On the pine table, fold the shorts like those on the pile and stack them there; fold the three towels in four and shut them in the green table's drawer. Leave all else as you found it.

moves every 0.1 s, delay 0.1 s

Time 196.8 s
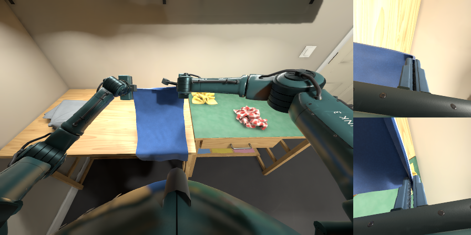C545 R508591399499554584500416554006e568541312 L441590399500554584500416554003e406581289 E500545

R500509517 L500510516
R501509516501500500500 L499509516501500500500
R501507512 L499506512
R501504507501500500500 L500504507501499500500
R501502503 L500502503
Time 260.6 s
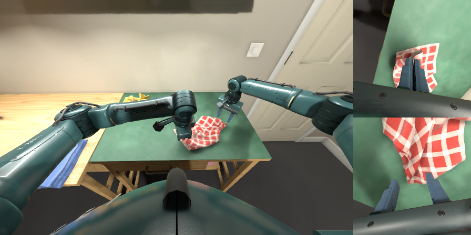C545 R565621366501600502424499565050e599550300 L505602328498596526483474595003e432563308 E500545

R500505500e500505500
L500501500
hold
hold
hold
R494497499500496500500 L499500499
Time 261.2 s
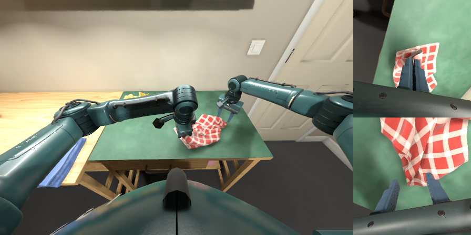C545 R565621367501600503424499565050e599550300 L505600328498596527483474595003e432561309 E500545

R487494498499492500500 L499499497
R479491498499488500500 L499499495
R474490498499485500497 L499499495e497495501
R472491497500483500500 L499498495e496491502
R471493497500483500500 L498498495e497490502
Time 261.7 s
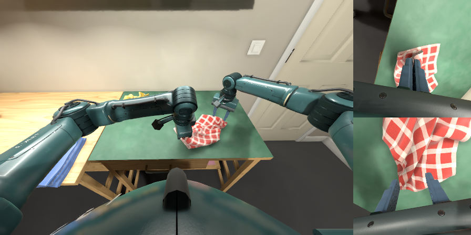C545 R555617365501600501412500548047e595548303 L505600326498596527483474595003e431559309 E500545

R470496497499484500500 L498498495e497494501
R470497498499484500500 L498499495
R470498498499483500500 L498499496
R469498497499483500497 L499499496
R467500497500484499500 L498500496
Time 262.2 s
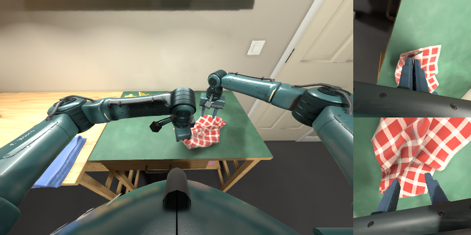C545 R539614364500600500401500517046e585548307 L503599324498596527483474595003e430558309 E500545

R467502498500484499500 L498500496
R467505498500484499500 L497500497e497495501
R467507498500484498500e473500507 L497500497e496492501
R466509498500483498500 L498500497
R464511499501483499497 L498500497
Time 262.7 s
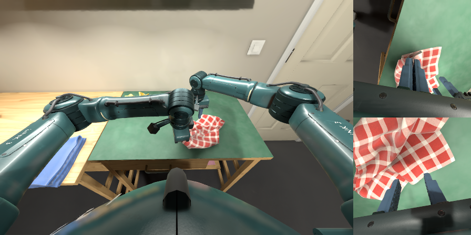C545 R520616363503600500401503485044e569549311 L502599322498596527483474595003e428556309 E500545

R463515498501484499500 L497500498
R465515499501485498500 L497500498
R473511499500488499500 L497500498
R483507499500493500500
R493503500501497500500
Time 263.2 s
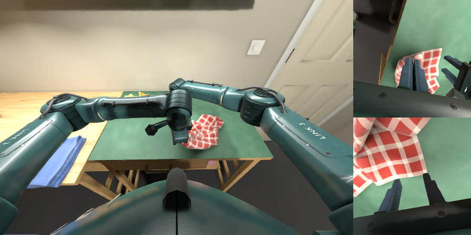C545 R503623362505600501409505459041e554553311 L501599321498596527483474595003e427556309 E500545

hold
R500500500
hold
R500501500
R500503500
R500507500
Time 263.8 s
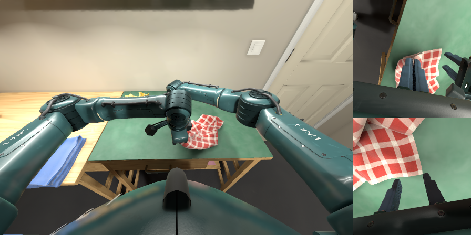C545 R501624362505600503409506458041e553554311 L501599321498596527483474595003e427556309 E500545

R499511500
R499514500499500501500
R499515500
R499514500
R500515500
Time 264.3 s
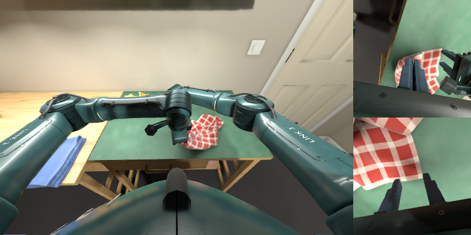C545 R501631362504600501409504458041e551558310 L501599321498596527483474595003e427556309 E500545

R500514501500500501500
R499511500
R499506500
R500503500
hold
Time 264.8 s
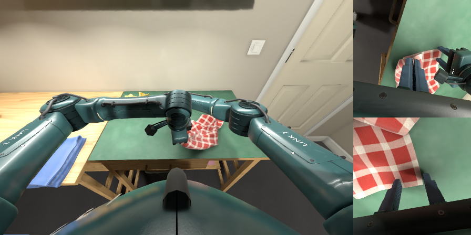C545 R501637362503600501409503458041e549561309 L501599321498596527483474595003e427556309 E500545

hold
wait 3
R500501500
R500502500
R500503500
R500503500
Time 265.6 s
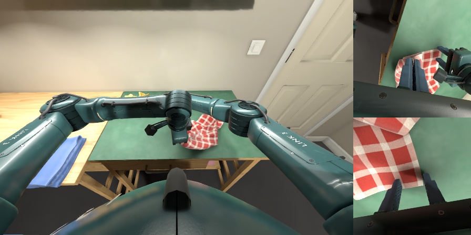C545 R501637362503600501409503458041e549561309 L501599321498596527483474595003e427556309 E500545

R500503500
R500503500
R500504500
hold
hold
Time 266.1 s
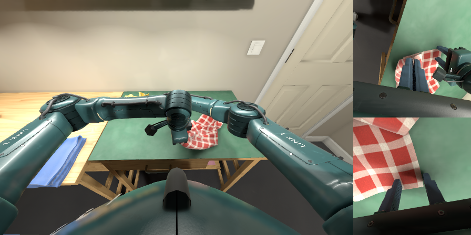C545 R501638362503600501409503458041e548562309 L501599321498596527483473595003e427556309 E500545

R500503500500500500490
R501503500500500500490
R501503501500500499490
R500503500500500499495
R500503500501500499490
R501503500
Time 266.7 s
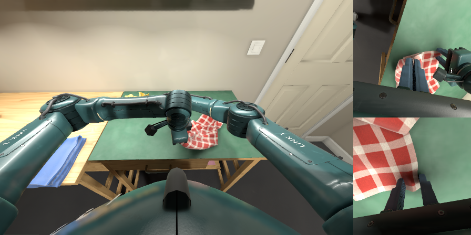C545 R501638362504600502409505458021e548561309 L501599321498596527483474595003e427556309 E500545

R501503500500500499490
R502503500500500498490
R499503499501500498495
R499503499501500498500
R498504498501499498495
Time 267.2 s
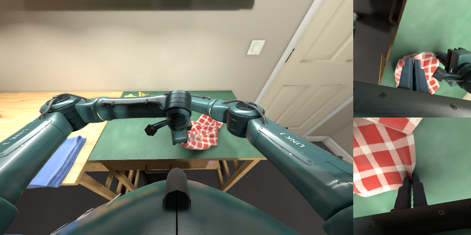C545 R502638363508600504409509459005e547561309 L501599321498596527483474595003e427556309 E500545

hold
R497504498500500499500
R497503498
hold
hold
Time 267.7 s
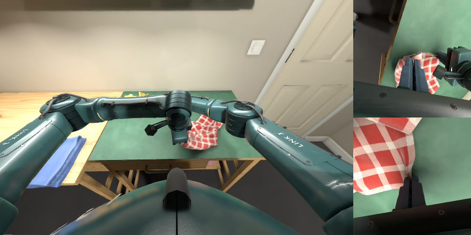C545 R502638363511599505410512459002e546561309 L501599321498596527483474595003e427556309 E500545

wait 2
R500497498499502502500 L498498501
R503490497499505503500 L496495502
R510480498499508504500 L494492503
R514472498498511505500 L493490503e492486501
R515470498498513505500 L492489504e492482501
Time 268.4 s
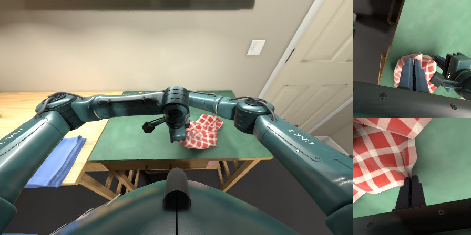C545 R506630362505600502405505469002e557557310 L498596322498596527483473595003e425553309 E500545

R514472497498513505500 L491489505e492485500
R514475496498514504500 L491490504
R516476496499515502500 L491491503
R517478496500516501500 L491492504
R517479495500517500500 L490492504
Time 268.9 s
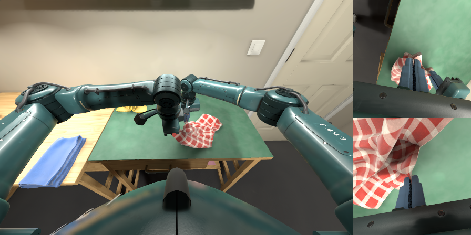C545 R515616360499600501400499497002e571551310 L493590324498596527483473595003e420548308 E500545

R517480494499517500500e520488497 L489492503
R517482494499516500500e518489497 L489493503
R517483494500516500500e520490495 L489493503
R517483493500516500500 L490493503
R517483493499517500500 L490493504
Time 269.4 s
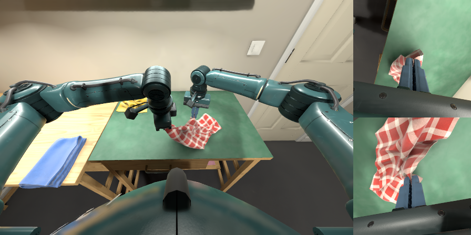C545 R524606356499600501404499528002e583546308 L487587326498596527483473595003e414546307 E500545

R516483492499517500500 L490493504
R515483492500516500500 L491493503
R514484492500516500500 L493493503
R513485492499516500500 L494493503
R512484492500517500500 L495493504
